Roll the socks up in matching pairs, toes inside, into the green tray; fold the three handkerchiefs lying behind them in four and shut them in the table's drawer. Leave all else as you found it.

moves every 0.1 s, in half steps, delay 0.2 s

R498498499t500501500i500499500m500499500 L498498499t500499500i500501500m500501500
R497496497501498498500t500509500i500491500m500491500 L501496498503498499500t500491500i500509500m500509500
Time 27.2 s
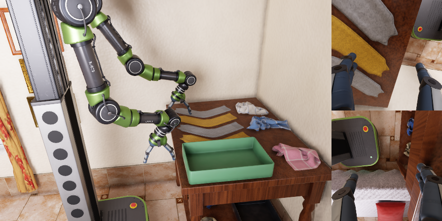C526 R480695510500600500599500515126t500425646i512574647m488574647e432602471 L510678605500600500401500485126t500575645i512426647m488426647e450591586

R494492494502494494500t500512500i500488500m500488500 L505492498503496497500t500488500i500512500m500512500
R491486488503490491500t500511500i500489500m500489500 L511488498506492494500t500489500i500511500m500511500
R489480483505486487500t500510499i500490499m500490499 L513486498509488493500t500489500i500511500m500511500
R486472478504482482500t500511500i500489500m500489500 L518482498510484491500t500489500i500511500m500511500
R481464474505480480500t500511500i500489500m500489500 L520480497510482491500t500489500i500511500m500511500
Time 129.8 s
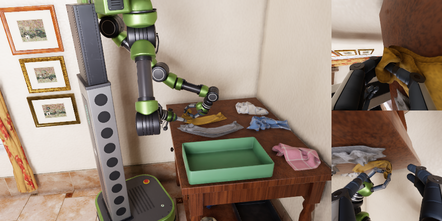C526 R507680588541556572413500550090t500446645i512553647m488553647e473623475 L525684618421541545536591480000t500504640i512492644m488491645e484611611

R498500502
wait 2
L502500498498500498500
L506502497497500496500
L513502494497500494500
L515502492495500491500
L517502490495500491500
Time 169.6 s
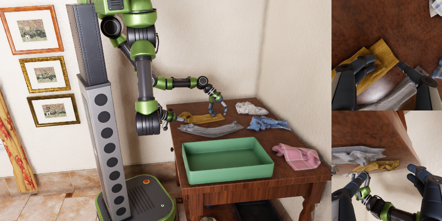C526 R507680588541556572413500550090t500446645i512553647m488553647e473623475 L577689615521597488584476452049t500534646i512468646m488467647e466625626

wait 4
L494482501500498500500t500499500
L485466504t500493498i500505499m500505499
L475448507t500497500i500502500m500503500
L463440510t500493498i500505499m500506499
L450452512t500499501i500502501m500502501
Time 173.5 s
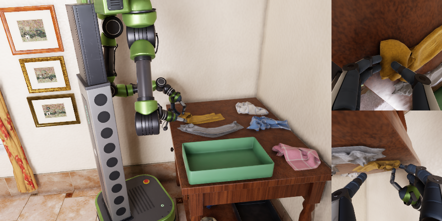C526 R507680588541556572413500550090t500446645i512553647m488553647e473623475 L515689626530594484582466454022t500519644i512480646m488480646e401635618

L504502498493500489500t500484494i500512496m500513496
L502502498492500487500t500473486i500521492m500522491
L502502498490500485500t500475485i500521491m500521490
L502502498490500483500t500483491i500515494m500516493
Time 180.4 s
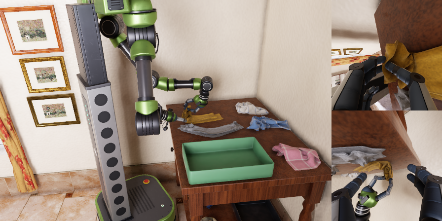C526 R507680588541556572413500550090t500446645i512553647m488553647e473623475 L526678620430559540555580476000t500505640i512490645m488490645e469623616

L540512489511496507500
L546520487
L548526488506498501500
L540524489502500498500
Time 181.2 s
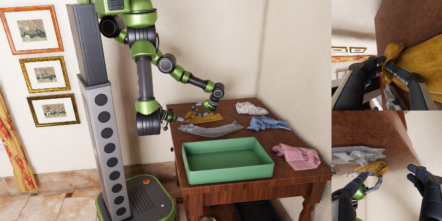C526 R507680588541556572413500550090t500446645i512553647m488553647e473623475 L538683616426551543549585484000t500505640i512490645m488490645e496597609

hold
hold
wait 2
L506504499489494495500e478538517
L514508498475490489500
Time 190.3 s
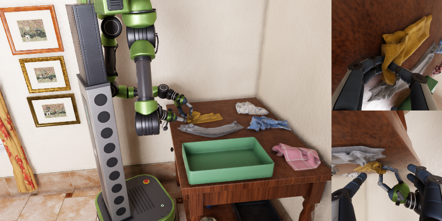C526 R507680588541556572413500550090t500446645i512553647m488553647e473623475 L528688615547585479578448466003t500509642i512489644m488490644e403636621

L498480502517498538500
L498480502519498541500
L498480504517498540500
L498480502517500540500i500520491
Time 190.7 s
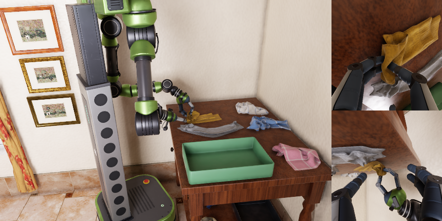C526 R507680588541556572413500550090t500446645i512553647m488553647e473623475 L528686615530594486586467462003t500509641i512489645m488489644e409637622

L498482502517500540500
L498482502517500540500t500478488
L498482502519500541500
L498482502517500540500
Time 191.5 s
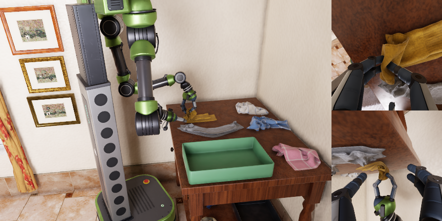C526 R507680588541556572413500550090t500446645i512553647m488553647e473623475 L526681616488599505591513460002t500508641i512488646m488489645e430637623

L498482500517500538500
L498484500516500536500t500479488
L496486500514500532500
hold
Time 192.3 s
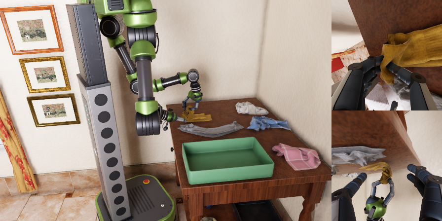C526 R507680588541556572413500550090t500446645i512553647m488553647e473623475 L526677616457589518581546464002t500507641i512488646m488488645e450632621

hold
hold
hold
hold
L498498500502500504500
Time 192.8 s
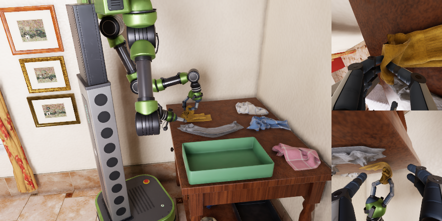C526 R507680588541556572413500550090t500446645i512553647m488553647e473623475 L526677616457588519581547464002t500507641i512488646m488488645e450632620

L498498500505500511500
L500500500506500517500
L502500500509500521500
L502500500509500521500
L502500498511500524500
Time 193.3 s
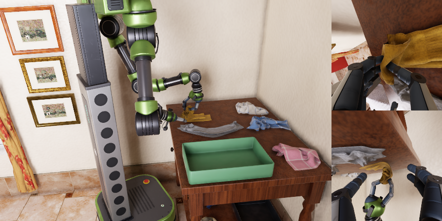C526 R507680588541556572413500550090t500446645i512553647m488553647e473623475 L526677616452585521578552465002t500507641i512488646m488488646e453631620

L502500498511500524500
L504500498511500524500
L506500499511500524500
L506500497511500524500
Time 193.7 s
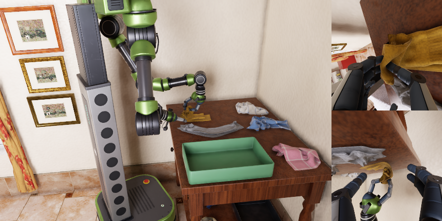C526 R507680588541556572413500550090t500446645i512553647m488553647e473623475 L526677616442577526570564469002t500507641i512488646m488488646e460628619

L506500497511500524500
L508500497511500524500
L510502497511500524500
L515504496509500523500
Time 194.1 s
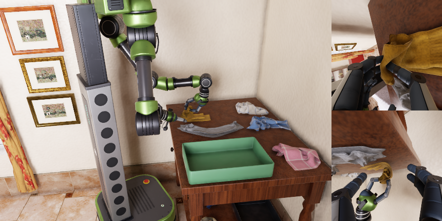C526 R507680588541556572413500550090t500446645i512553647m488553647e473623475 L527677616432567530562574473002t500507641i512488646m488488646e468624617

L527512491508500521500
L540520487506500517500
L542526487503500506500
L536528488500500498500
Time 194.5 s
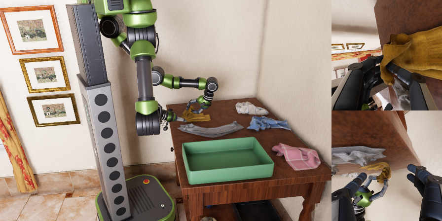C526 R507680588541556572413500550090t500446645i512553647m488553647e473623475 L530678615424556533552583477001t500506640i512488646m488488646e477617614

L521522492
hold
hold
hold
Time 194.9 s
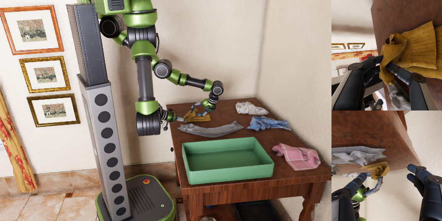C526 R507680588541556572413500550090t500446645i512553647m488553647e473623475 L536682613424555533551583478001t500506640i512488646m488488646e489606612

hold
hold
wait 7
L504504498497500494500
L511510495494500485500
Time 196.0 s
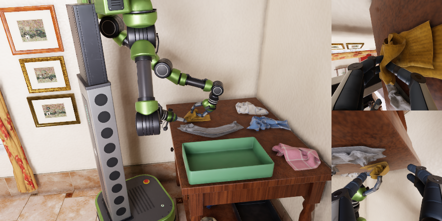C526 R507680588541556572413500550090t500446645i512553647m488553647e473623475 L536683613424556533551583478001t500506640i512488646m488488646e490605612

L515514494491500479500
L517512494489500474500i500522489
L511506495489500476500t500487494i500516493m500516493
L508500497492500481500t500501501i500504498m500504498
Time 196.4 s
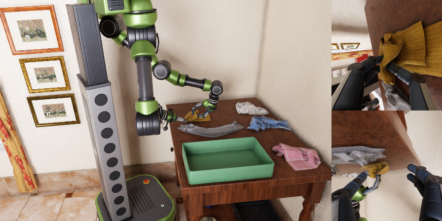C526 R507680588541556572413500550090t500446645i512553647m488553647e473623475 L538685612428562531557578475001t500506640i512488646m488488646e488608612

L506498497t500511504i500496500m500496500
L508500497497500494500t500513505i500493501m500493501
L509500495495500489500t500513504i500492501m500492501
L511498495492500481500i500495501m500495501
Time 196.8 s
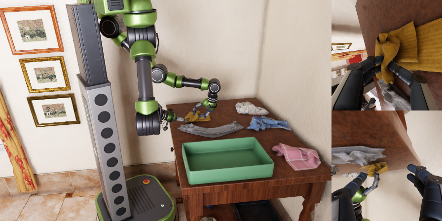C526 R507680588541556572413500550090t500446645i512553647m488553647e473623475 L540685611435570529564571472009t500513643i512486646m488486646e482613614

L509498495487500472500t500502500i500499500m500498500
L508496497486500466500
L506494497484500464500t500498499m500501500
L509492495484500464500
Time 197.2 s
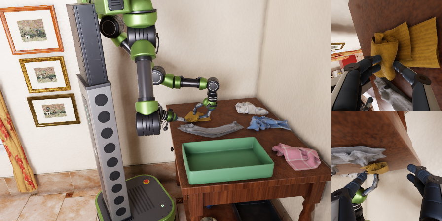C526 R507680588541556572413500550090t500446645i512553647m488553647e473623475 L542686610442577525571563469024t500522646i512480647m488480647e479616614

L508490497483500462500t500499500
L506486497483500462500t500501500i500499500m500499500
L504480498483500462500t500501500
L502474498483500460500t500503500i500497500m500496500
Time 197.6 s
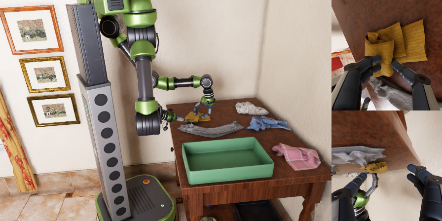C526 R507680588541556572413500550090t500446645i512553647m488553647e473623475 L544685610459589518582545464022t500520645i512481647m488481647e469624617

L498466500483500460500
L494462501485500462500
L492470503487500472500
L494482503
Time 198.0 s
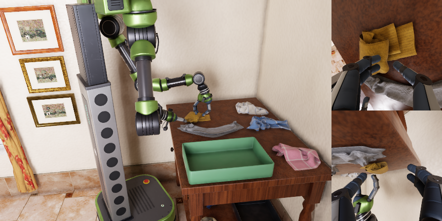C526 R507680588541556572413500550090t500446645i512553647m488553647e473623475 L546681609479597509589523461028t500523645i512478647m488478647e457630619

hold
hold
L498498500
hold
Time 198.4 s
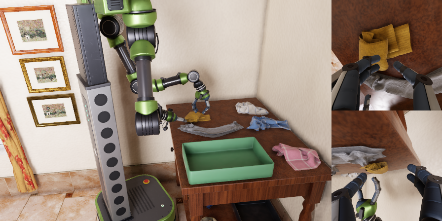C526 R507680588541556572413500550090t500446645i512553647m488553647e473623475 L545678609488599505591513460029t500523645i512478647m488477647e450632621

hold
hold
hold
L496498502
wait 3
L501496506497502494500t500504500i500496500m500496500
L506492515494504487500t500506500i500494500m500495500
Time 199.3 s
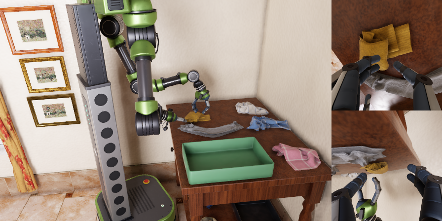C526 R507680588541556572413500550090t500446645i512553647m488553647e473623475 L545678609488599505591513460029t500523645i512478647m488477647e450632621

L513490524489506478500t500505500
L518488530487508472500
L524490533484510466500
L526492531484510464500
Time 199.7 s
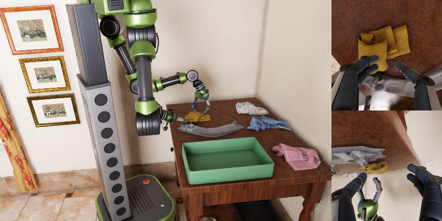C526 R507680588541556572413500550090t500446645i512553647m488553647e473623475 L546677611493600503591507459038t500528646i512473647m488473647e448633622

L529496528482510464500
L531502524484510468500
L534528520489506476500
L532554516494504485500
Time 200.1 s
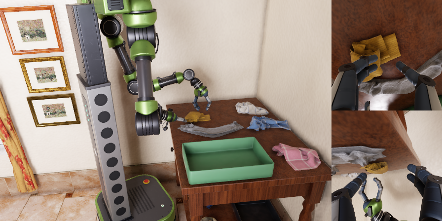C526 R507680588541556572413500550090t500446645i512553647m488553647e473623475 L551676615511599494588488454040t500529646i512472647m488472647e443634624

L525570511
L513568508
L503548504
hold
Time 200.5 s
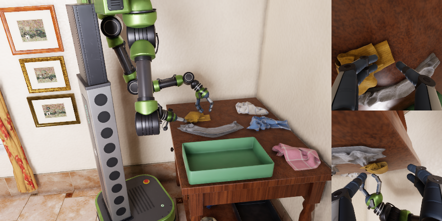C526 R507680588541556572413500550090t500446645i512553647m488553647e473623475 L556683618521597488585476452040t500529646i512472647m488472647e444634625

L498508502
hold
hold
hold
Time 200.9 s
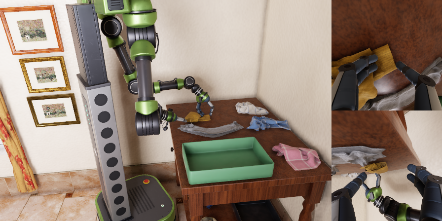C526 R507680588541556572413500550090t500446645i512553647m488553647e473623475 L557689618521597488584476452040t500529646i512472647m488472647e444634626

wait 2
L498500500
hold
L498502500
hold
L498502500
hold
L500502500
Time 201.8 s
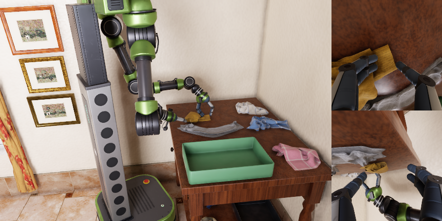C526 R507680588541556572413500550090t500446645i512553647m488553647e473623475 L557689618521597488584476452040t500529646i512472647m488472647e444634626

hold
Lm500499500
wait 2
L500500504
L507500511
L514500520
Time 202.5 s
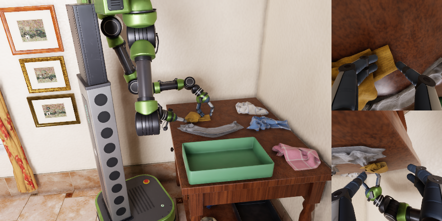C526 R507680588541556572413500550090t500446645i512553647m488553647e473623475 L557689618521597488584476452040t500529646i512472647m488472647e445634626

L523498529i500500499
L530500538
L537498545
L540498549
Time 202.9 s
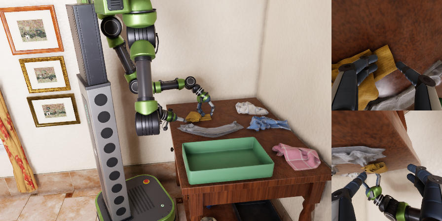C526 R507680588541556572413500550090t500446645i512553647m488553647e473623475 L559689621521597488584476452040t500529646i512472647m488472646e447633626

L542498551i500500501
L542498553
L540498553
L540498553m500498501
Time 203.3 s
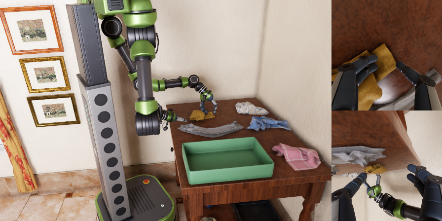C526 R507680588541556572413500550090t500446645i512553647m488553647e473623475 L565689628521597488584476452040t500529646i512472646m488472646e454631629

L542498553
L542498553
L542498553m500499500
L542500551
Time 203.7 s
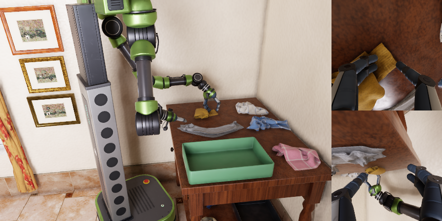C526 R507680588541556572413500550090t500446645i512553647m488553647e473623475 L572689636521597488584476452040t500529646i512472647m488472647e462627633

L542498553
L540498551
L538498549
L533498544
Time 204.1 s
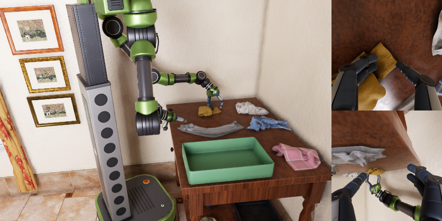C526 R507680588541556572413500550090t500446645i512553647m488553647e473623475 L579689644521597488584476452040t500529646i512472647m488472647e470622637

L528498538
L519498526
L510498515
Lm500500501
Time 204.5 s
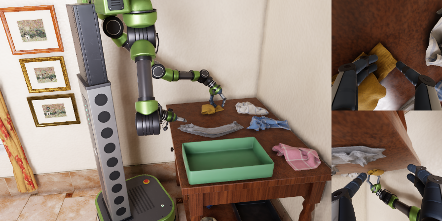C526 R507680588541556572413500550090t500446645i512553647m488553647e473623475 L584689651521597488584476452040t500529646i512472647m488472647e478615642

Lm500500501
Lm500500501
Lm500500499
hold
